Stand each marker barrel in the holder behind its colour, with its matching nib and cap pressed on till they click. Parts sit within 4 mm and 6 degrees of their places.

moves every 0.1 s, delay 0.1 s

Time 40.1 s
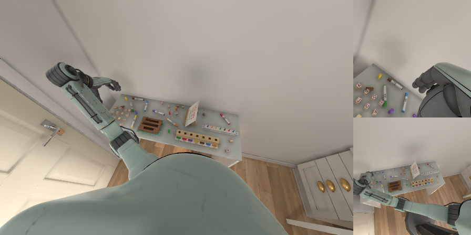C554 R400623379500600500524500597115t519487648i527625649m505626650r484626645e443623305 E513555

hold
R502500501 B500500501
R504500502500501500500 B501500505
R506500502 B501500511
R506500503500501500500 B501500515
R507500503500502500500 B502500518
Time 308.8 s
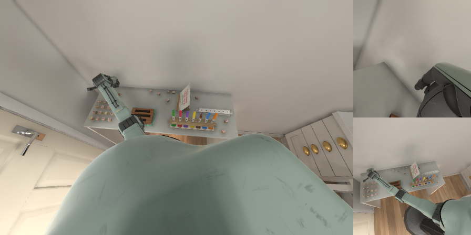C561 R381677410495600506476493597079t519490648i519623649m508552589r487548579e447629310 E467562

R501500500499500502500t500511500i500491500
R501499501499499502500t500510500i500490500
R501500501499499503500t500509499i500490500
R501499501498499504500t500509495i500490496
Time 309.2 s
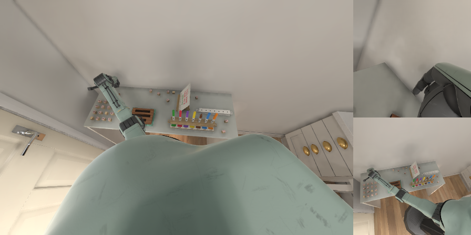C561 R381677410492600505476493597057t520505649i520609650m508552589r487548579e448630310 E467562

R501500500498498505500t501511487i500490490
R501500501498498505500t501510484i501490485
R501501501498498505500t501506488i502491486
R501500501498498505500t501506492i502491491
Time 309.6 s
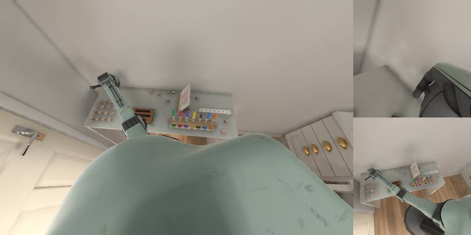C561 R381676410485599502474494596035t521519637i520594639m508552589r487548579e451630311 E467562

R501500500498499505500t501507496i501491496
R501500501498499505500t501509498i501491499
R502501501497498506500t501508499i501495500
R502502501497498506500t500506500i500496500
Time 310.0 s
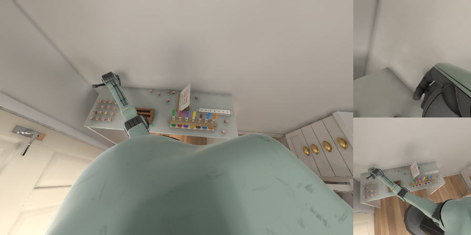C561 R381676410478598499472495596020t522528629i523582630m508552589r487548579e453631311 E467562

R501502501498498506500t500501500i500498500
R501503501498498506500t500501500
R501505501498498505500t500502500
R501506501498498505500t500500499i500497499
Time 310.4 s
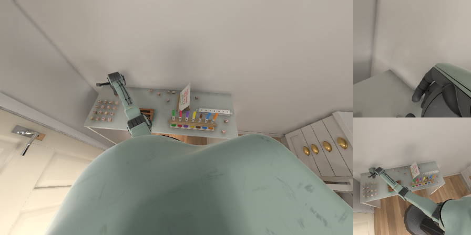C561 R381677410469595494470496595014t522533629i523578631m508552589r487548579e456632313 E467562

R501506501498499505500t500500499i500499500
R502507501498499505500t500501500
R501507501498498505500i500501500
R500507501498499504500i500501500
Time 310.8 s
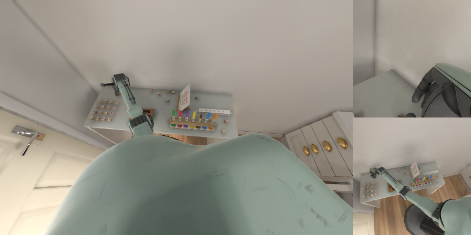C561 R382680411463592491468497595012t522534628i523577630m508552589r487548579e458632314 E467562

R501507500499499503500
R501506500499499503500
R501505500499499503500
R500503501
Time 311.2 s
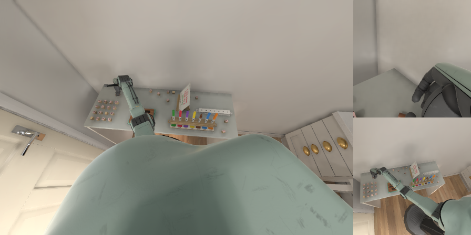C561 R382683411458590487466497594011t522535629i523578630m508552589r487548579e460632315 E467562

hold
hold
hold
R500504499499500501500
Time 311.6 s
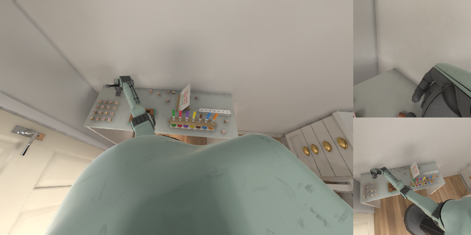C561 R382684411457589487466497594011t522535629i523578630m508552589r487548579e460631315 E467562

R500509499
R500512500
R499514500
R500514499
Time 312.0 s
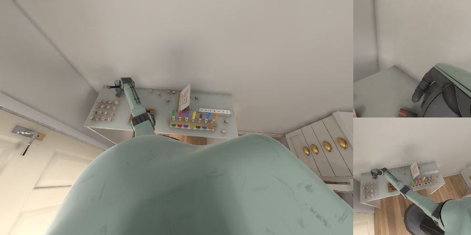C561 R381688411456589486466497594011t522535629i523578630m508552589r487548579e460631315 E467562

R500513499
R500510500
R500506500
R500503500
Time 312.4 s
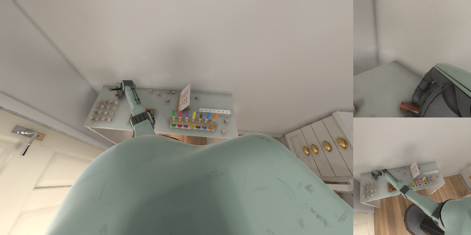C561 R381693411456589486466497594011t522535629i523578630m508552589r487548579e459630316 E467562

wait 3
R500501500
hold
Rt500499500
hold
R500501500
Rt499499501
hold
hold
Rt499503500i500497500
Rt500504500i501495500
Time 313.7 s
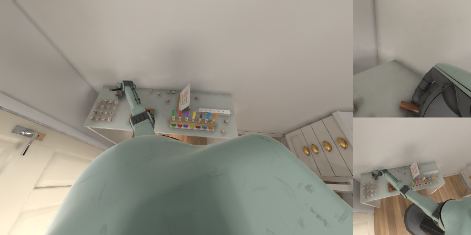C561 R381694411456589486466497594011t523535629i523578630m508552589r487548579e459630316 E467562

Rt500504500
Ri501495500
Rt499502500i500495500
Ri500495500
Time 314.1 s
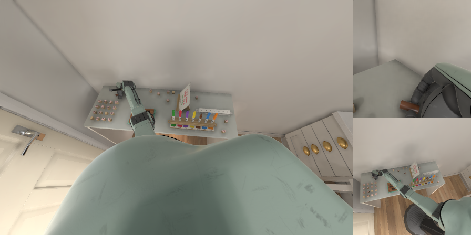C561 R381694411456589486466497594005t523538628i524573630m508552589r487548579e459630316 E467562

Rt499502500i500498500
Rt500499499i500499499
Rt500502499i501497498m500500497r500501497
Rt500502499m500500496r500500496
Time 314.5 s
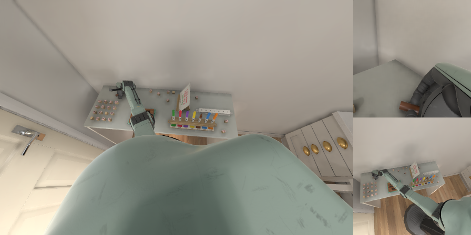C561 R381694411456589486466497594003t523539628i524570631m508552589r487548579e459630316 E467562

R500501500t500501500i500499499m500500496
Ri500498500m500500496r500500497
Rt500502500m500500496r500500497
Rr500501497
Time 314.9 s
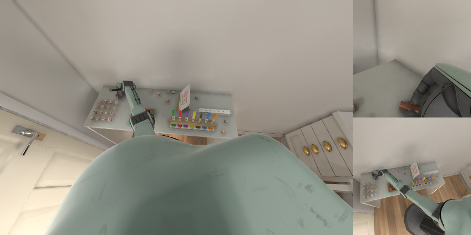C561 R381694411456589486466497594003t523539628i524569630m508552584r487548575e459630316 E467562

Rt500503499i501497498m500500497r500501497
Ri501496498m500501497r500501497
Rt500504499m500500497r500501497
Ri500496498m500501497
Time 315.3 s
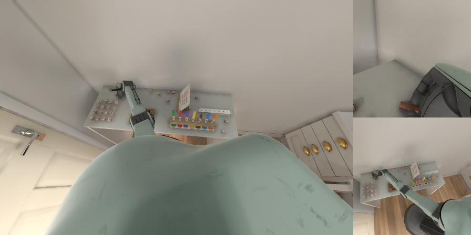C561 R381694411456589486466497594002t523539628i525569630m508553580r487550571e459630316 E467562

Rm500501497r500501498
Rt500505498i501495498r500501498
hold
R500498500
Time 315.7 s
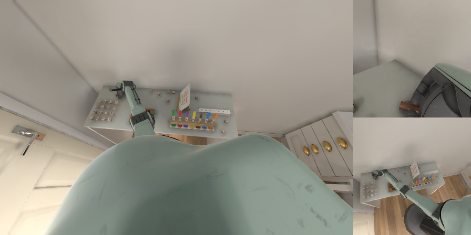C561 R381694411456589486466497594002t523540628i525568630m508554576r487551568e459630316 E467562

R500493500
R500487500500501499500t500504499
R500482500501501498500t500502500i500497499r500500501
R501474498501501495500i500498500m500499502r500499502
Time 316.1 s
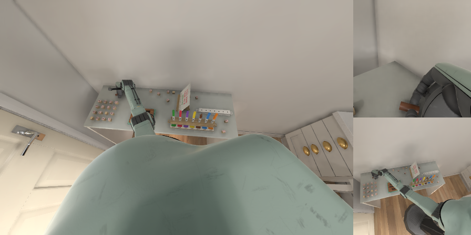C561 R382691411456589487466498594002t523540628i525568630m508554576r487551567e460631315 E467562

R504462497500503490500i500498499m500499504r500499503
R512455494501505486500r500499503
R523456489501505484500i500496498
R532461485501506482500t501504498i501496498m500500499r500500499
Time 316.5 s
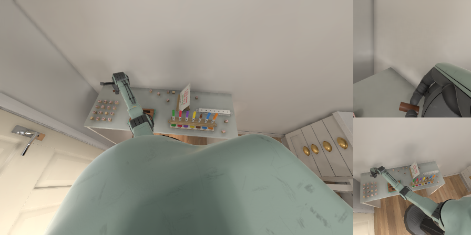C561 R385676409468594490471500596002t522540629i525569631m508553580r487550571e458633313 E467562

R540467483501506481500t501505498i501495498m500501498r500501498
R545473481500506481500m500501497r500501498
R548478479500506481500r500501498
R549481479500505481500m500500498
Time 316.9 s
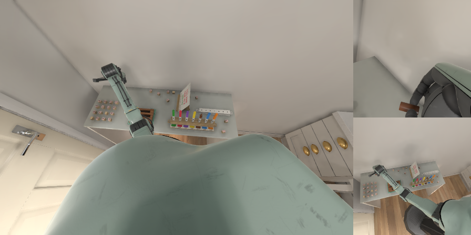C561 R402662402493600494481505598002t523540628i525568631m508554578r487551569e458636308 E467562

R550484478500505481500i501495497
R551486478500505482500
R552488478500505483500
R553489478500505483500
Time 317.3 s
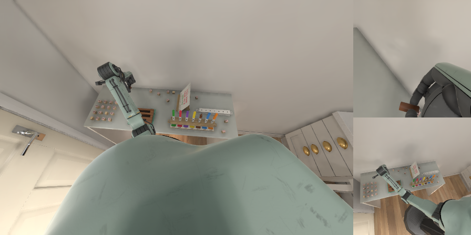C561 R425654392518598495490507599002t523540628i525568631m508554576r487551568e460641303 E467562

R553491478500505484500
R553492478500505485500
R554493478500505486500
R554494478500504486500
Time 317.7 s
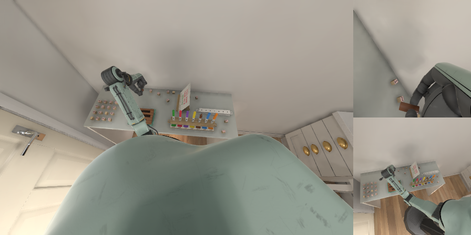C561 R449650382538592495499506600002t523540628i525568630m508554576r487551568e465646297 E467562

R555494478500504487500
R555495478500504488500
R555495478499503489500
R555496478499503490500
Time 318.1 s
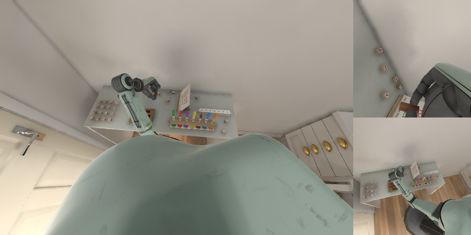C561 R473647373553584493506504600002t523540628i525568630m508554576r487551568e473652290 E467562

R555497478500503490500
R555497478500503491500
R555497478500503491500
R555498479500503491500
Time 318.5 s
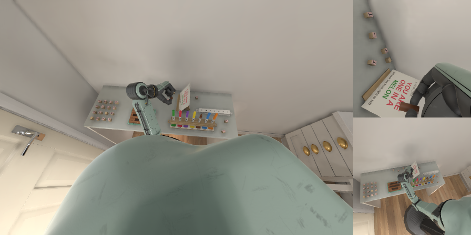C561 R497645362563577491511503599002t523540628i525568630m508554576r487551568e482657280 E467562

R555499478500503491500
R554500478500503490500
R553501479501503489500
R549502480501504487500
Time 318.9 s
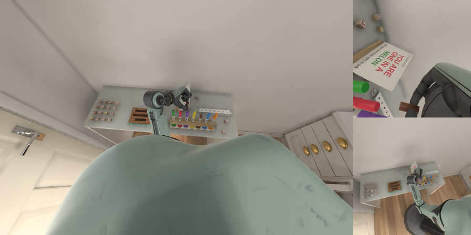C561 R521644353572568488516501599002t523540628i525568630m508554576r487551568e490661269 E467562

R543506483501505484500
R532511488501505484500
R516516494500503487500
R505515498500502492500
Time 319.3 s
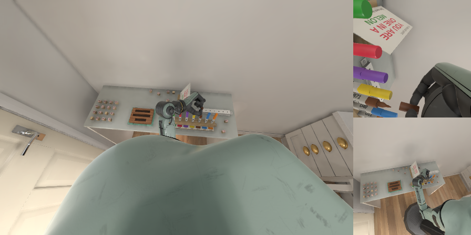C561 R540646345583553483522496597002t523540628i525568630m508554576r487551568e493663255 E467562

Ri501496498
Rt501503499i501497499
Rt501502499i500498499m500500501r500500501
Rm500500503r500499502
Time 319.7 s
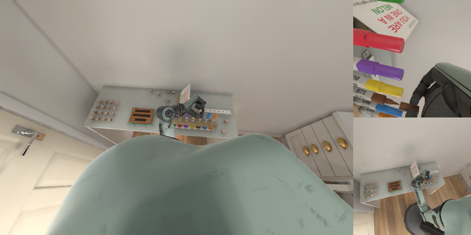C561 R542649344586547482524494597002t523540628i525568631m508554576r487551568e493663251 E467562

R500501500501500499500m500499504r500499503
R500503501502500499500m500499504r500499503
R500505501503500500500
R500507500
